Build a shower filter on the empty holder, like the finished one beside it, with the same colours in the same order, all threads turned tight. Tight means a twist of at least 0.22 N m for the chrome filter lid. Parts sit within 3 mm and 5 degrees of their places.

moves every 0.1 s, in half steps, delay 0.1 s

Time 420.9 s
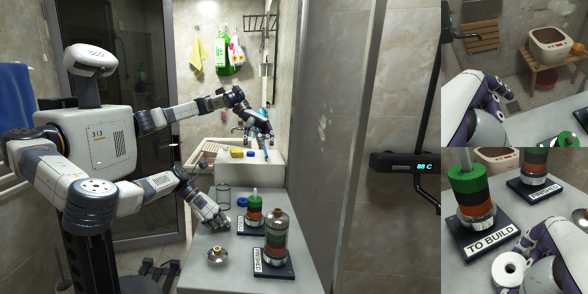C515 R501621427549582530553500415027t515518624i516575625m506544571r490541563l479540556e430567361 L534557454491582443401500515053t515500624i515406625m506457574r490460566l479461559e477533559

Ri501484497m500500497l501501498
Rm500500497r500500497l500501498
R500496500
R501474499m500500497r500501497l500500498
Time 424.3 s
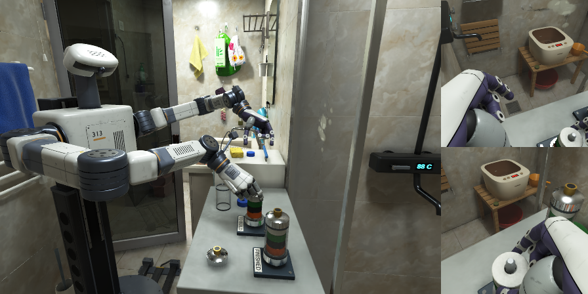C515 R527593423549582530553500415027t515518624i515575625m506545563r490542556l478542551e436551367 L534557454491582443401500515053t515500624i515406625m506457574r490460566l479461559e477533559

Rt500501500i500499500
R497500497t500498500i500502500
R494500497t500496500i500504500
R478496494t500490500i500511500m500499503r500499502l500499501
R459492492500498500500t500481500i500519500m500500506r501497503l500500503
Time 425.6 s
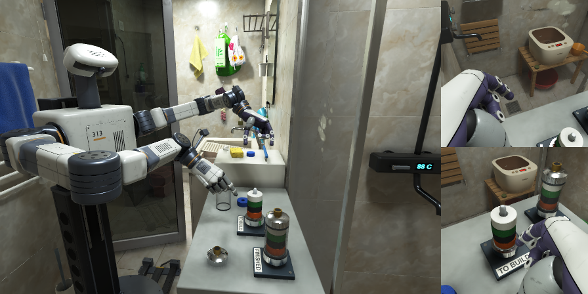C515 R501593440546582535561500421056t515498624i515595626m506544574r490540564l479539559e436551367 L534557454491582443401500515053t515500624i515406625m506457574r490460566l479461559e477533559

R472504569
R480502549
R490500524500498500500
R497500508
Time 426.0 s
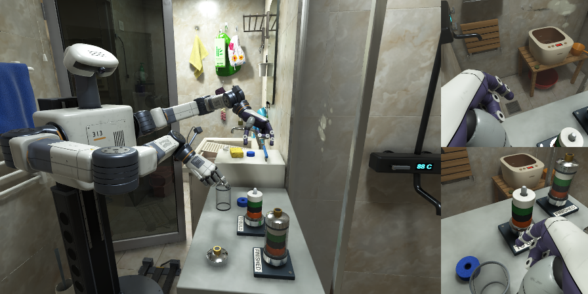C515 R496594453545582535563500422056t515498624i515595626m506544574r490540566l478539560e440551375 L534557454491582443401500515053t515500624i515406625m506457574r490460566l479461559e477533559

hold
hold
hold
R508512506t500505500i500496500
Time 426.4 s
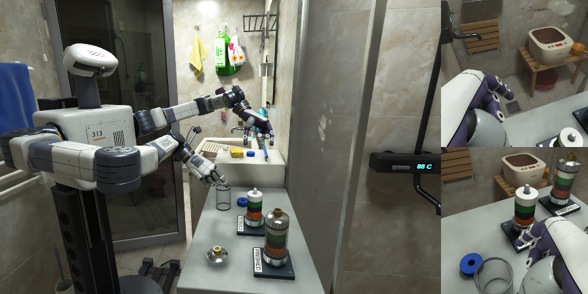C515 R496594453544582536563500422056t515498624i515595626m506544574r490540566l478539560e440551375 L534557454491582443401500515053t515500624i515406625m506457574r490460566l479461559e477533559

R515526510
R519534515t500505500
R521534516t500505500i500497500
R517530515t500505500i500496500e502534517
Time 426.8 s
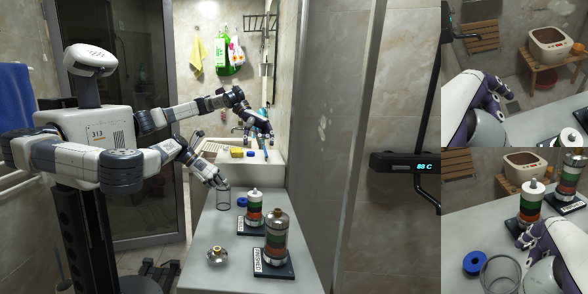C515 R499600456544582536563500422048t515504624i515591626m506544574r490540566l478539560e441554379 L534557454491582443401500515053t515500624i515406625m506457574r490460566l479461559e477533559

R511522512t500505500e500534511 Le497494503
R506514503t500504500i500497500
Rt500504500i500496500
R500500500t500504500
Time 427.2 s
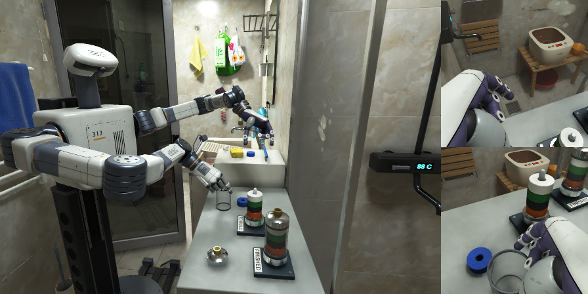C515 R501603457544582536563500423041t515509624i515586626m506544574r490540566l478539560e441559380 L534557454491582443401500515053t515500624i515406625m506457574r490460566l479461559e477532559

Rt500504500i500496500
Rt500504500i500496500
R500500500t500499500i501500500
Rt501505500i501495500m500500499r500500499l500500499
Rt501512499i501488499m500500497r500500497l501500497
Rt501516498i501485498
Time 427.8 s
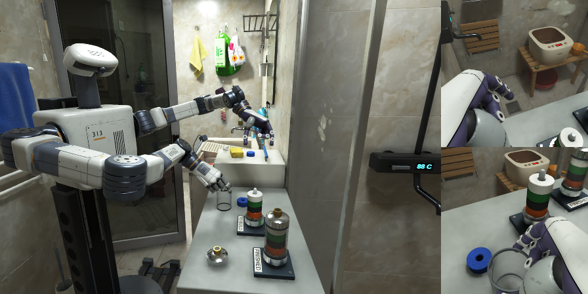C515 R501603457544582536563500422036t515512624i515583626m506544573r490540564l479539558e441559380 L534557454491582443401500515053t515500624i515406625m506457574r490460566l479461559e477532559

R502488496m500500497r500500497l501501497
R506468486t501517498i501484498m500500497r500500497l501501497
R515444472m500500497
R525426460m500500497r500500497l500500498
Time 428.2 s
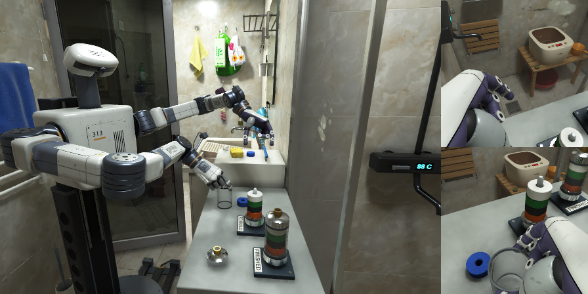C515 R502597454544582536563500422035t515513624i515582625m506544569r490540561l479540555e441555378 L534557454491582443401500515053t515500624i515406625m506457574r490460566l479461559e477532559

R535416453m500500497l500500498
R538412447m500500497r500501497l500500498
R538412447
R539412449m500500497l500501498
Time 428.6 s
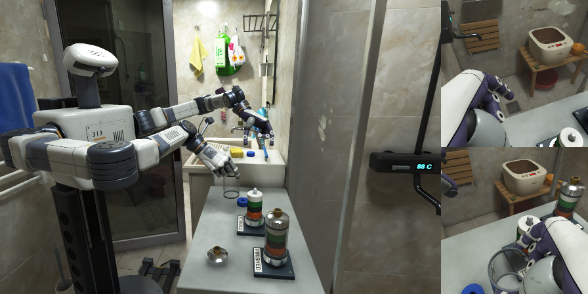C515 R510579444544582536563500423035t515513624i515582625m506544565r490541558l479540553e438545371 L534557454491582443401500515053t515500624i515406625m506457574r490460566l479461559e477532559

R541416447e488466478
R542420443m500501498r499501499
R545436440
R548458440
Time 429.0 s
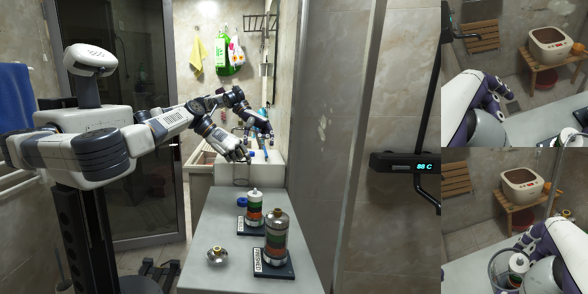C515 R518563432544582536563500423035t515513624i515582625m506545563r490542557l478541551e436538366 L534557454491582443401500515053t515500624i515406625m506457574r490460566l479461559e477532559

R544486447r500502499l500501500
R536506457
R525514471
R512510486
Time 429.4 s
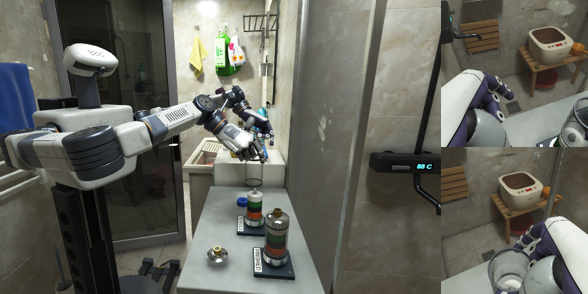C515 R526563423544582536563500423035t515513624i515582625m506545563r490543556l478542551e434539364 L534557454491582443401500515053t515500624i515406625m506457574r490460566l479461559e477532559

hold
hold
R499518501503500500500
R500534503
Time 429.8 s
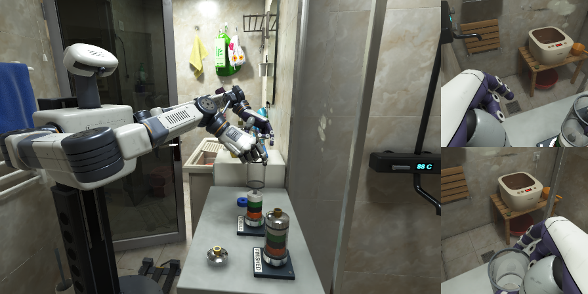C515 R526564423544582536563500423035t515513624i515582625m506545563r490543556l478542551e434540364 L534557454491582443401500515053t515500624i515406625m506457574r490460566l479461559e477532559

R500542503
R500536503
R499538501
R499546499
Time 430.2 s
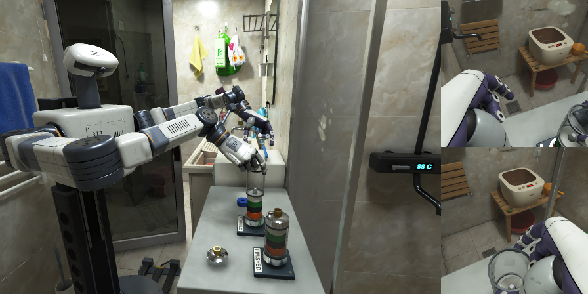C515 R526572423544582537563501423035t515513624i515582625m506545563r490543556l478542551e434544363 L534557454491582443401500515053t515500624i515406625m506457574r490460566l479461559e477532559

R499564499501500501500
R501576499
R500570500
R500550500
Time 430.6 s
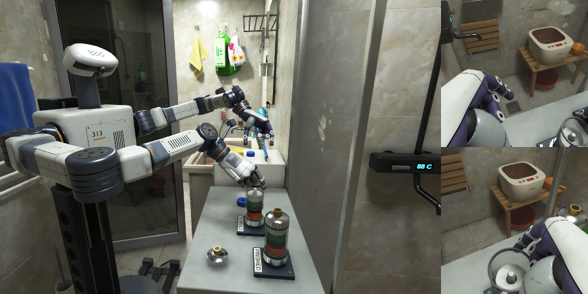C515 R526586423544582537563502423035t515513624i515582625m506545563r490543556l478542551e434551363 L534557454491582443401500515053t515500624i515406625m506457574r490460566l479461559e477532559

R500536500
R500526500
R500514500
hold
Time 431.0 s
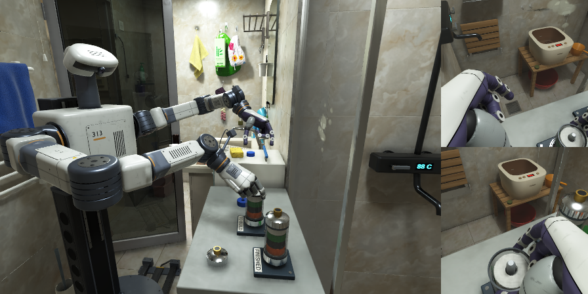C515 R526592423544582537563501423035t515513624i515582625m506545563r490543556l478542551e434554363 L534557454491582443401500515053t515500624i515406625m506457574r490460566l479461559e477532559

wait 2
R499500499t501508499i501492499 Lt500502500i500498500
Rt501500500i500499500 L497502497
R497500497t500498500i500502500 L489512483500498500500
R496498496t500496500i500504500 L475524463500496500500
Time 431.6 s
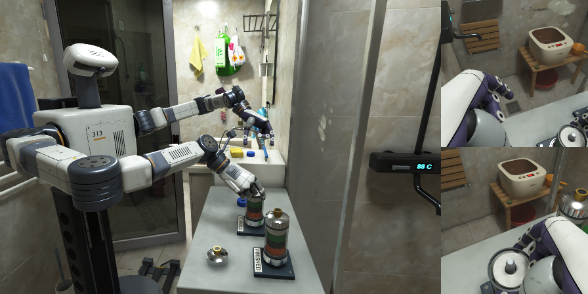C515 R526592423544582537563501423037t515512624i515583625m506545563r490543556l478542551e434554362 L533557454491582443401500515055t515501624i515405625m506457574r490460566l479461559e477532559

R486490483t500489500i500510500m500499503r500499502l500499501 L460538441500492500500
R475478465t500489500i500511500m500499506r500500504l500500503 L449548427500488500500
R465472440i500506500m500500506r500499504l500499503 L445552420500486500500e534488443
R458472418t500497500m500500506r500497504l501498506 L444552418500484500500
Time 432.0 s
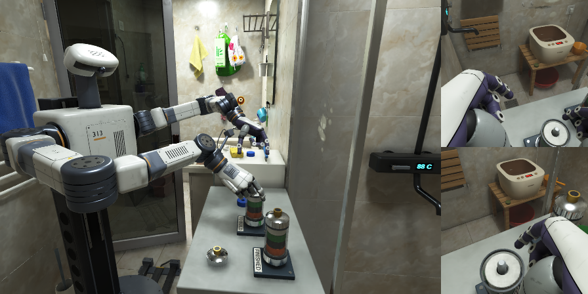C515 R523589418544582537563501423052t515501625i515594625m506544567r490543559l478541553e429552356 L525566442495582443400500508056t515502624i515405625m506457574r490460566l479461559e483531550

R457474406m500500506r500497504 L444550418500484500500
R461474401r500499505l500500503 L444552418500482500500
R463476400l500500502 L445556420500482500500e539504396
R466478400r500500502 L447560421500482500500e534508388
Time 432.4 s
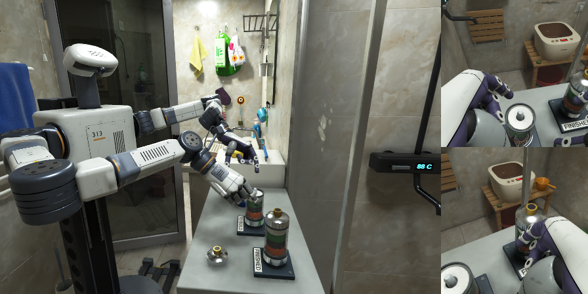C515 R514584399544582537563501423054t515500624i515594625m506544574r490540564l478540558e415550341 L514576425502582443400500496056t515502624i515405625m506457574r490460566l479461559e491531532

R466480400r500500501 L448564425500482500500e527516383
R468480397r500500501 L451568428500482500500e520526382
R470480399 L456572431500482500500e511534381
R471482400 L458576433500482500500e504542386
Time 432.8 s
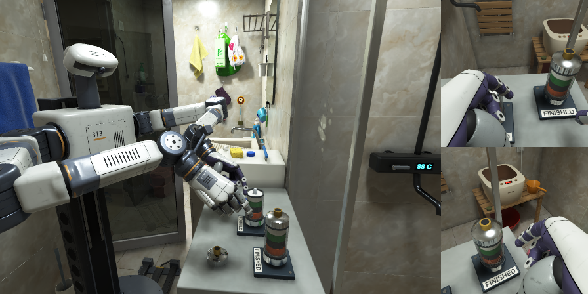C515 R507579378544582537563501423054t515500625i515594625m506544574r490540566l478539559e400548331 L504590409510582443401500484056t515502624i515405625m506457574r490460566l479461559e496536507

R473482402 L462580437500484500500e495550391
R474480403 L463580441500486500500
R478484422e468498487 L473566454500490500500e489562430
R483488444e466498488 L480546467500494500500e491560459
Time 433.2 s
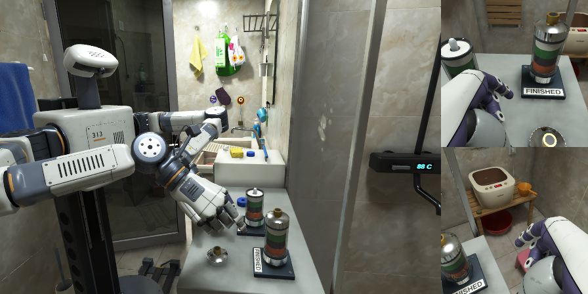C515 R502575358544582537563501423054t515500625i515594625m506544574r490540566l478539559e388547326 L496606396516582445404500473056t515502624i515405625m506457574r490460566l479461559e494547488

R492496474 L490524484e495540483
R497498491
hold
hold
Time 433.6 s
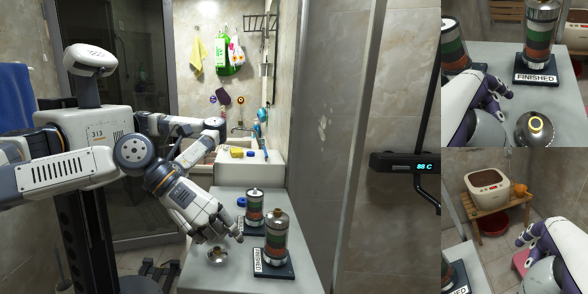C515 R500575353544582537563502423054t515500625i515594625m506544574r490540566l478539559e385547325 L494611393517582445404500471056t515502624i515405625m506457574r490460566l479461559e493552485

hold
L503512492t500495500i500507500
L507526482
L508536476t500495500i500506500e492534483
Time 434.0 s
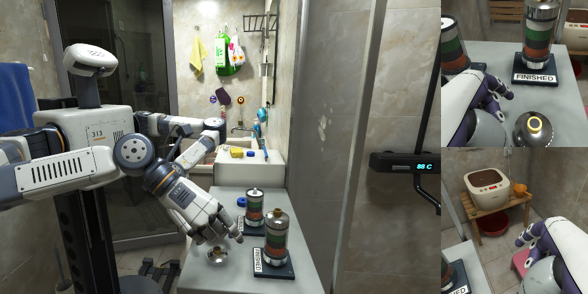C515 R500575353544582537563501423054t515500625i515594625m506544574r490540566l478539559e385547325 L495613392517582445404500471049t515498624i515410625m506457574r490460566l479461559e493554484

L508536476t500495500i500507500e490548487
L506530480t500495500i500507500e490546490
L505522485t500495500i500506500e493534496
L503512492t500496500i500506500
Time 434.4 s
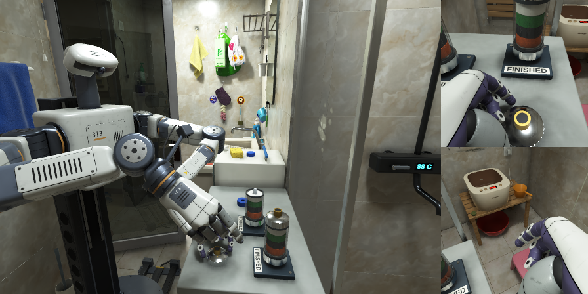C515 R500575353544582537563501423054t515500625i515594625m506544574r490540566l478539559e385547325 L496619387517582445404500472040t515493624i515418625m506457574r490460566l479461559e491562482

Lt500496500i500505500
Lt501500500i500501500
Lt501494500i501506500m500500499
Lt500487499i501512499m500500497r500500497l501499498
Lt500483499i501516498
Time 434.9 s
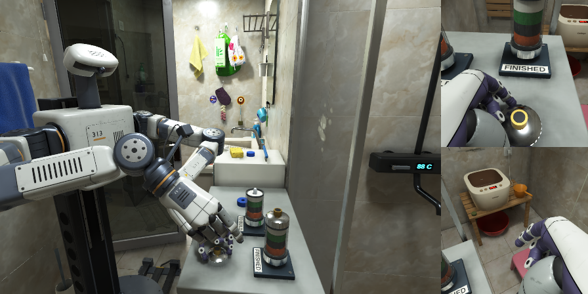C515 R500575353544582537563501423054t515500625i515594625m506544574r490540566l478539559e385547325 L496620387517582445404500471037t515491624i515420625m506457573r490460565l479461559e491563482

Li501515498m500500497r500500497l501500497
Lt501483499i502517498m500500497r500500497l500500498
Lm500500497l500500498
L503488506m500500497r500500497l500500498e501508510
L510468516500498500500t501483498m500500497r500500497l500499498e505512526
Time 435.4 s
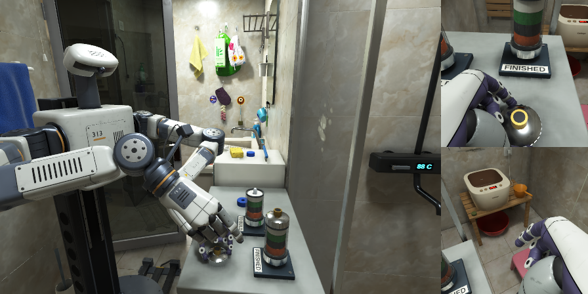C515 R500575353544582537563501423054t515500625i515594625m506544574r490540566l478539559e385547325 L496620387517582445404500471036t515490625i515421625m506457568r490460561l479460555e491564482

L521446530500496500500e512494538
L531426545499494499500m500500497r500499498l500499498e519466549
L541414552499494499500e520454556
L543414553500494500500e517454558
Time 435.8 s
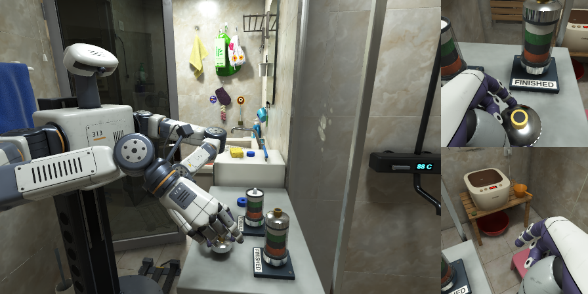C515 R500575353544582537563502423054t515500625i515594625m506544574r490540566l478539559e385547325 L501608394519582445405501469036t515490624i515421625m506457565r490459558l478459553e494559492

L544414555501494501500m500499498r500499499l500499498e514450561
L545416556500494500500e510450560
L548418559500494500500e506458561
L550424561500494500500m500499500r499499499e504462562
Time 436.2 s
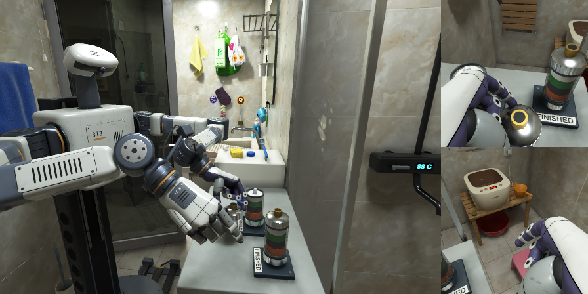C515 R500575353544582537563502423054t515500625i515594625m506544574r490540566l478539559e385547325 L511590406521582446406501465036t515490624i515421625m506456563r490458557l478458551e496550505

L555434564500494500500e498466565
L558454566500494500500e496476568
L555478561500494500500
L546500548
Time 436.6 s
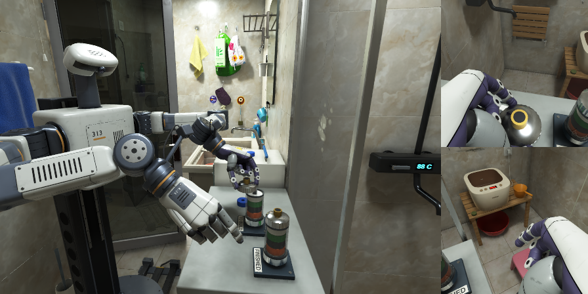C515 R500575353544582537563502423054t515500625i515594625m506544574r490540566l478539559e385547325 L522578419523582447408500461037t515490624i515421625m506455563r490458556l478458551e496544518

L528510532500498500500
R500500500 L512508513
L503502503
hold
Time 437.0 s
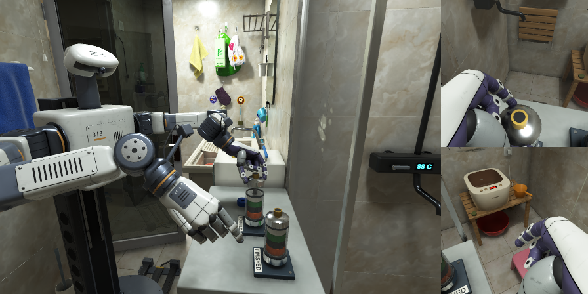C515 R500575353544582537563501423054t515500625i515594625m506544574r490540566l478539559e385547325 L527579425524582447409500459037t515490624i515421625m506455563r490458556l478458551e495546522

hold
L499508499503498500500
L499516499504500502500
L499524499504500502500
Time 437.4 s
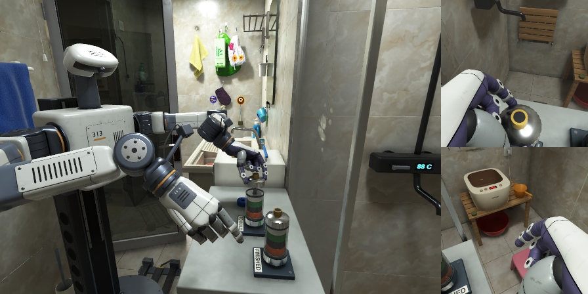C515 R500575353544582537563501423054t515500625i515594625m506544574r490540566l478539559e385547325 L527580425524582448409501459037t515490624i515421625m506455563r490458556l478458551e495546521

L500526500t503483498i501517497r500499499
L500524500
L501518501
hold
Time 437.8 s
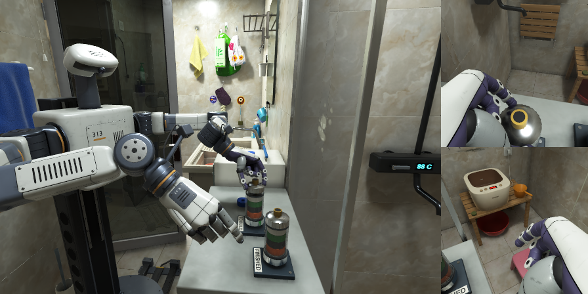C515 R500575353544582537563501423054t515500625i515594625m506544574r490540566l478539559e385547325 L527585425523583450409501459037t516490624i515421625m506455563r490457556l478458551e495549521

L499502501
Lt500483499
hold
hold
L501498499511498506500t500491499i501509499e505484482
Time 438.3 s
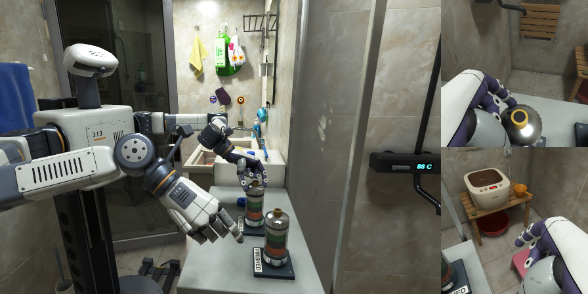C515 R500575353544582537563501423054t515500625i515594625m506544574r490540566l478539559e385547325 L527586425523583450409501459037t516490625i515421625m506455563r490457556l478458551e495549521

L502496496524494513500t500500499i500501500
L504496493529492516500t500502500i500498500
L506496492529492516500t500504500i499496500
L507496482528494515500t500509500i500488500m500501503r500501502l500501501
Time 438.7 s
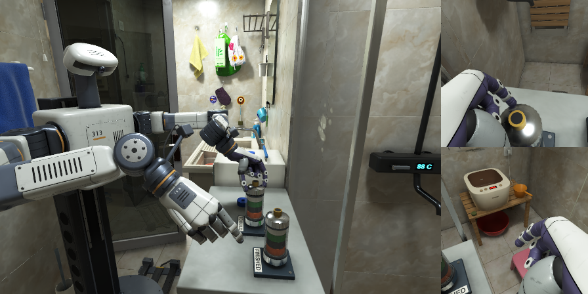C515 R500575353544582537563501423054t515500625i515594625m506544574r490540566l478539559e385547325 L528586424516593467411500455041t516493624i515419625m506455563r490457556l478458551e496544512

L506496469528494515500t500509500m500501507r500503503l501502505
L502498462529492516500t499504500m500502507r500502506l500501504
L498500460528492515500t499499500m500501507r500501504l501502504
L491502464529492513500l501501504e484480413
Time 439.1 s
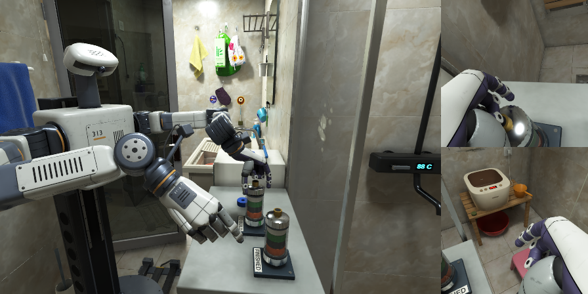C515 R500575353544582537563501423054t515500625i515594625m506544574r490540566l478539559e385547325 L528586418507599487413499450052t515500624i515408625m506457571r490460561l478460555e495541495

L479502470527494513500m500500503r500500502l501501504e481474419
L465498472517496509500r500500502e482468443
L451498475r500500502e485468464
L444500485i499505501r500500502l500500501e490470484
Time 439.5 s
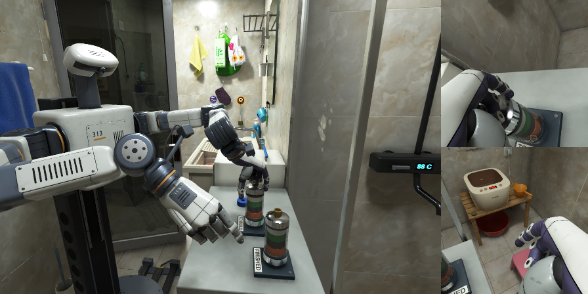C515 R500575352544582537563502423054t515500625i515594625m506544574r490540566l478539559e385547325 L522586412500600499415500448054t515499624i519401625m506457574r490460563l479461559e492535482

L441498501i497508501r500500502e494468497
L449500524i494509501r500500502e498466516
L461502546i491505500e502468531
L485502556e503466541
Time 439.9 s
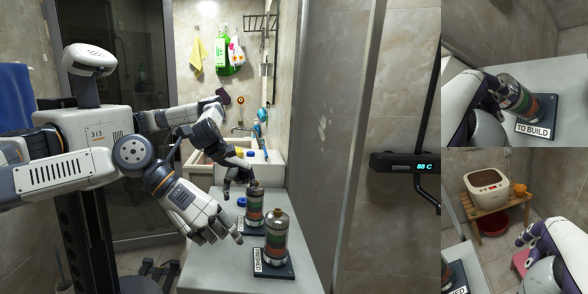C515 R499575352544582538563502423054t515500625i515594625m506544574r490540566l478539559e385547325 L511586414501600500414501449046t515499624i516416626m506457574r490460566l478461559e491528484

L507502554i496494499e502464542
L527504546501498501500i497490499e501470538
L540504533i499486498e502484531
L553504515i499482498e502498514
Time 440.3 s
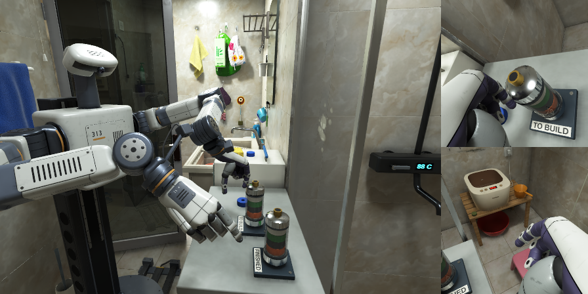C515 R499574353544582537563501423054t515500625i515594625m506544574r490540566l478539559e385547325 L513586424500600501415500448045t515498624i513420626m506457574r490460566l478461559e491522491

L562504493i500481498e501506499
L556502466i502488498e498508477
L531502454i503497500
L504500452i503502501
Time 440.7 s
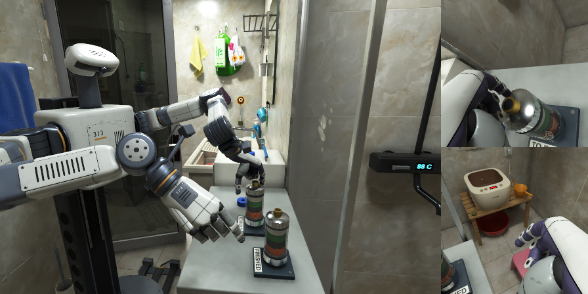C515 R501575352544582537563502423054t515500625i515594625m506544574r490540566l478539559e385547325 L524586420500600501415500447056t515498624i513397623m506457574r490460566l478461559e491524487

L484498454i502506502
L470500463i502510502
L455500473i499515503
L445500494i498517503
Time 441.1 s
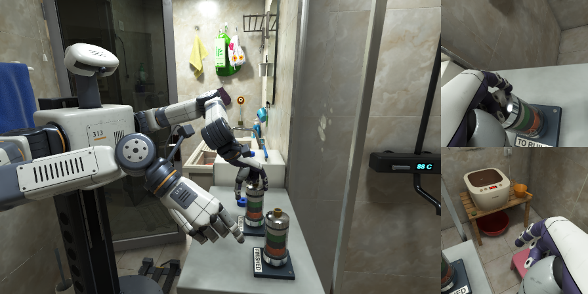C515 R501575352544582537563502423054t515500625i515594625m506544574r490540566l478539559e385547325 L520586411500600500414500448056t515498624i521396623m506457574r490460566l478461559e489525480

L443500518i494518503e501488516
L458504546i492514501
L482506559i493505500
L507506554i496499499
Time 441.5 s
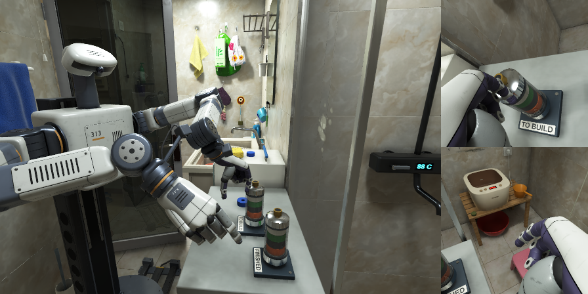C515 R500574353544582537563501423054t515500625i515594625m506544574r490540566l478539559e385547325 L511586417501600500414501449045t515498624i516420626m506457574r490460566l478461559e490522485

L523504547i497494500
L537504533i498488500
L552504520i499484500
L561504497i499479499m500499501
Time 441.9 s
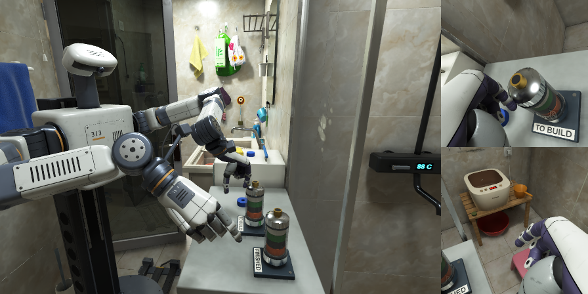C515 R499574353544582537563501423054t515500625i515594625m506544574r490540566l478539559e385547325 L515586425500600501415500447043t515498624i513423626m506457573r490460566l478461559e491523492

L563504470i500478498
L541506447i503490498e491502459
L510502444i504498500
L483496453i503502501
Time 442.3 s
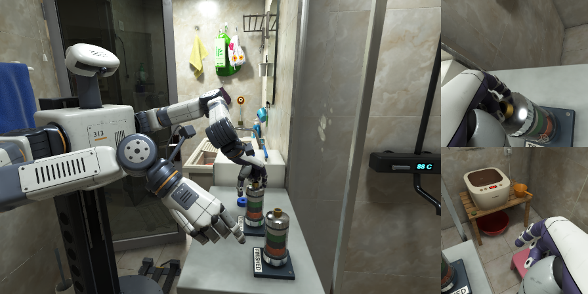C515 R501575352544582537563502423054t515500625i515594625m506544574r490540566l478539559e385547325 L524587417500600501415500447057t515498624i514396623m506456574r490460566l479461559e490524485

L468498464i502507502
L458500479i499513502
L446500493i497516503
L444500517i494518502
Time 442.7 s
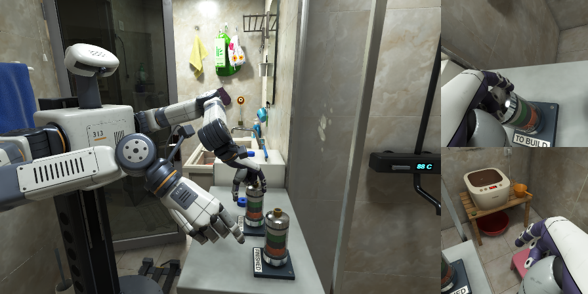C515 R501575352544582537563502423054t515500625i515594625m506544574r490540566l478539559e385547325 L517586411501600500414500449055t515498624i524399624m506456574r490460566l479461559e489524480

L454502541i491516502
L479506559
L504504557i495500500e510492548
L524504546i497494499e509494544
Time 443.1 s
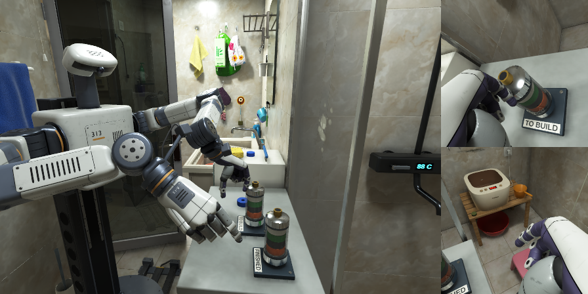C515 R500574353544582537563501423054t515500625i515594625m506544574r490540566l478539559e385547325 L511586420501600500414501449044t515498624i515422626m506456574r490460566l479461559e490523488

L537504533i498488499e508500537
L551504518i499484499e505504520
L562504504i499479499
L565504504i500477499
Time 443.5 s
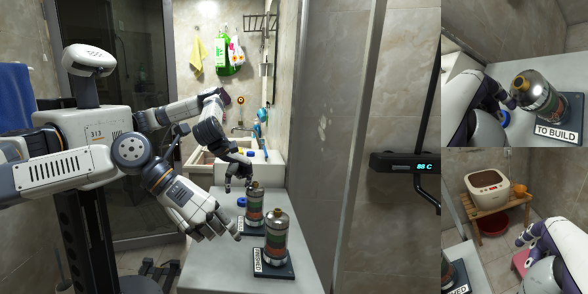C515 R499573354544582537563501423054t515500625i515594625m506544574r490540566l478539559e385547325 L518586426500600501416501446050t515498624i512410625m506456574r490460566l478461559e491523492

L551504507i503489499
L532502505i502499500
L523494492i501506501
L516496490i501507501
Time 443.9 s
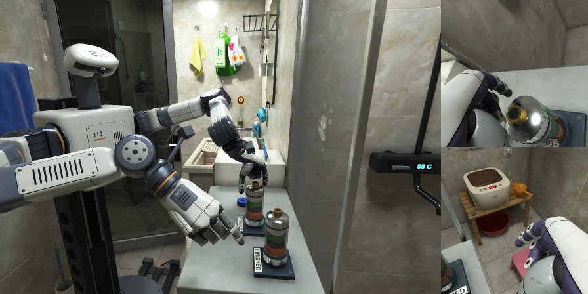C515 R500574353544582537563501423054t515500625i515594625m506544574r490540566l478539559e385547325 L526587425500600500415500448053t515498624i514403624m506456574r490460566l478461559e492524492

L510502493
hold
Li500501500
hold
